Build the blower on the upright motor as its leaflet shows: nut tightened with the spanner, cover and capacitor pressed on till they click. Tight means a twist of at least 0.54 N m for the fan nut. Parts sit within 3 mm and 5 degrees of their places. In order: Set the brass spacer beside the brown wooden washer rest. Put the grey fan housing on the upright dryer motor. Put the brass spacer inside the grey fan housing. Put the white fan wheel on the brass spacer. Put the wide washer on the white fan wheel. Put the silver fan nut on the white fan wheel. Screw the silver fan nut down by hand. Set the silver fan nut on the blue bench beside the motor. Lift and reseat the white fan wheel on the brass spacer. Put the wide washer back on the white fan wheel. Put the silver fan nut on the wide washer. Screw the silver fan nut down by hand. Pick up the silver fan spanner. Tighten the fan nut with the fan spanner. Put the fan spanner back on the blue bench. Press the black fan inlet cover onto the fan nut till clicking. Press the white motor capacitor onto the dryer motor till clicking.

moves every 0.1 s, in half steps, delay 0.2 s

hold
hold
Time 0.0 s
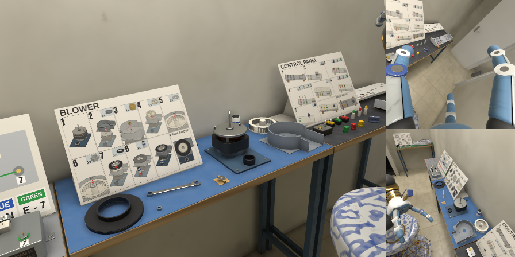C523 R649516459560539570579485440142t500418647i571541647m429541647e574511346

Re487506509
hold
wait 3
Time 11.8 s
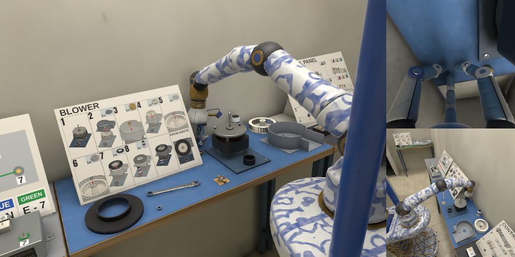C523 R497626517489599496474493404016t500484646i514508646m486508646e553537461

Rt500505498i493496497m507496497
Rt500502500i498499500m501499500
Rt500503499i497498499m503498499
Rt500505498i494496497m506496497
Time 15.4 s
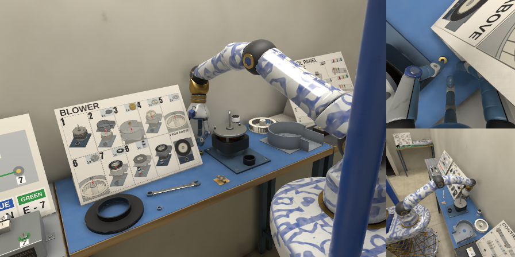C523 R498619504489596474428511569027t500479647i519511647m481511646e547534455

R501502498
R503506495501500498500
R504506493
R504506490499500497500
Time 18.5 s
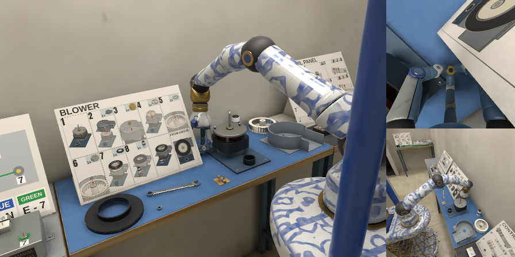C523 R501626499494597474428514568014t500485646i514508646m487507646e545532453

R500474507496518502500
R501472506493528503500
R501468506493532503500
R500466507492534502500
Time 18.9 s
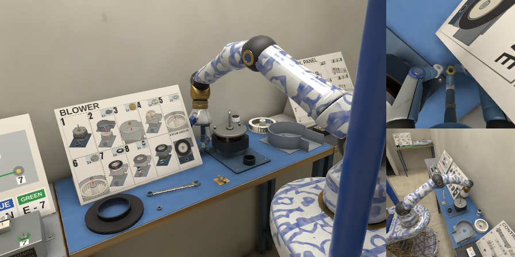C523 R501621500490596473438515577014t500485646i514508646m487507646e547530453

R501466506492534502500
R502466504492534502500
R503466502490534501500
R503466502490532501500
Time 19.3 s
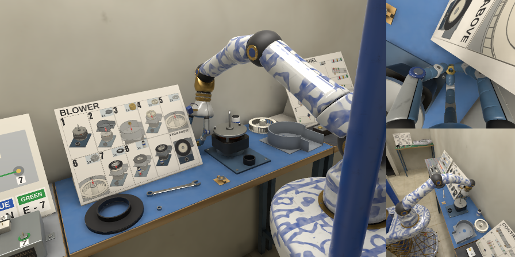C523 R500613501481594471459519589014t500485646i514508646m487507646e550527452

R503466499490532501500
R502464497490534501500
R503464492491534499500
R506464487490532496500
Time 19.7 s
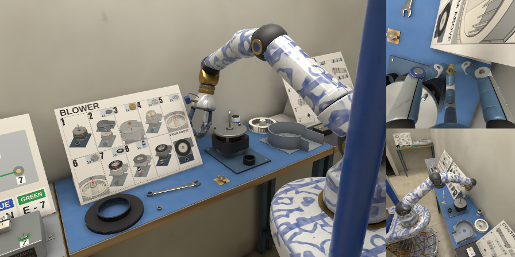C523 R501607501475592470479525595014t500485646i514508646m487507646e553523451

R507468481492532495500
R509472475493532493500
R510480466494532491500
R511488457496532491500
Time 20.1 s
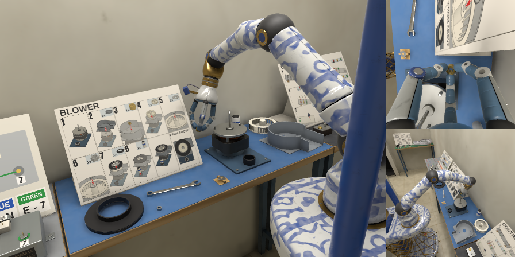C523 R502599497470591472508532595014t500485646i514508646m487507646e555515445

R510502450499524490500
R510514443502514489500
R507528443505500492500
R506536445509488494500
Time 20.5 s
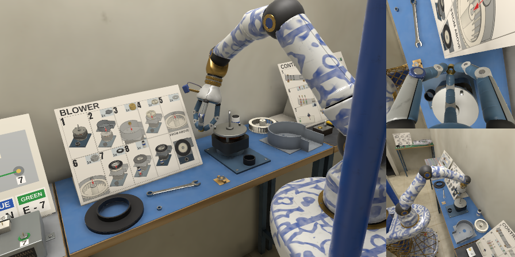C523 R504599488470593476526532591014t500485646i514508646m487507646e557507435

R506540449509478496500
R505542454509472496500
R506542461510468499500e490498486
R505542465509466501500
